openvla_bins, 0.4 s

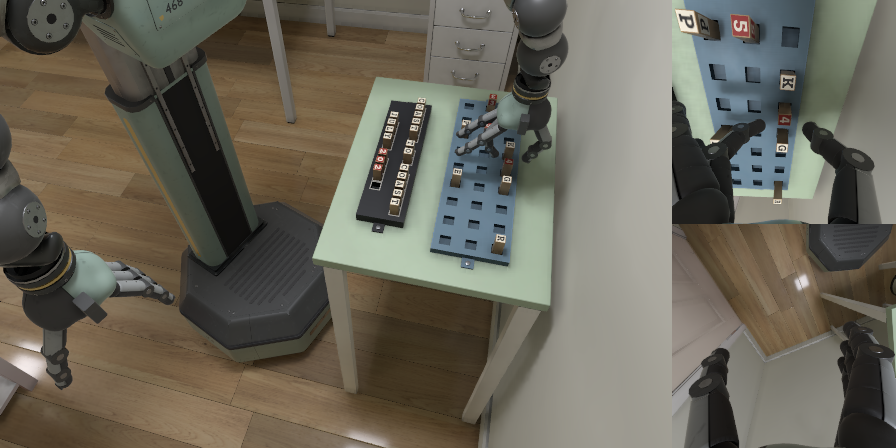R -286 134 634, 7 58 81, 59 -68 44, 126, tips 0 -75 145, 23 74 147, 0 74 147, -23 74 147. L 346 -140 990, 7 59 81, 96 18 -21, 42, tips 0 31 145, 23 -103 129, 0 -29 146, -23 -98 133. Base. Camera 803, -7 -59 -81

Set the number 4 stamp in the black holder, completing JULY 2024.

128 128 128 128 128 128 255 128 128 128 128 128 128 128 128 128 128 128 128 129 136 138 128 128 128 32 128 117 128 128 128 128 128 139 128 128 128 128 128 128 128
